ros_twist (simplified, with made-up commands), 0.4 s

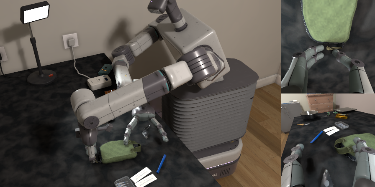R 544 471 39, 23 91 -35, 97 -24 0, 126, tips 0 -75 146, 12 74 147, -12 74 146. L 747 466 17, 0 0 -100, 7 100 0, 22, tips 0 20 145, 12 -19 146, -12 -19 147. Camera 787 1168 765, -25 -78 -57, -95 31 0

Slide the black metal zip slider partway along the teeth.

right_twist: {linear: {x: 0.000, y: 0.000, z: 0.000}, angular: {x: 0.00, y: 0.00, z: 0.00}}
right_gripper: {position: 0.117}
right_thumb: {thumb_x: 0.000, thumb_y: 0.000, thumb_z: 0.000}
right_index: {index_x: 0.000, index_y: 0.000, index_z: 0.000}
right_middle: {middle_x: 0.000, middle_y: 0.000, middle_z: 0.000}
left_twist: {linear: {x: 0.000, y: -0.001, z: 0.004}, angular: {x: 0.00, y: 0.00, z: 0.00}}
left_gripper: {position: 0.017}
left_thumb: {thumb_x: 0.000, thumb_y: -0.010, thumb_z: -0.001}
left_index: {index_x: 0.000, index_y: 0.012, index_z: -0.001}
left_middle: {middle_x: 0.000, middle_y: 0.013, middle_z: 0.000}
